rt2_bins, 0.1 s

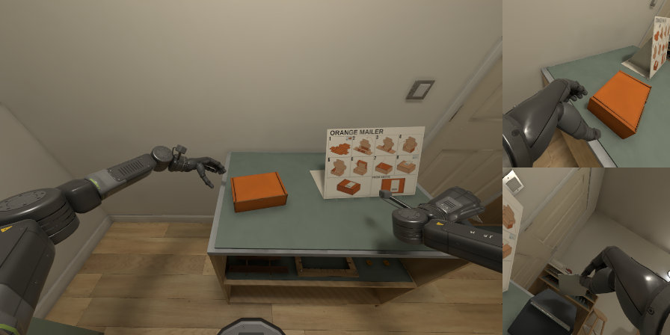R 416 -622 989, 27 -82 -50, 15 -48 87, 0, tips 15 41 124, 16 53 125, 6 44 66, -10 42 58, -21 40 53. L 602 140 915, -26 -64 -72, -93 37 0, 80, tips 15 1 124, 21 -94 125, 4 -94 125, -12 -95 122, -27 -95 107. Base. Head 0 38. Camera 96 -1 1397, 76 0 -65, 0 -100 0

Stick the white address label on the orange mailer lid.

0 128 128 128 128 128 128 255 128 128 128 128 128 128 128 128 128 128 128 128 128 128 128 128 128 128 128 128 128 44 128 128 128 128 128 128 128 128 128 128 128 128 128 128 128 128 128 128 128 128
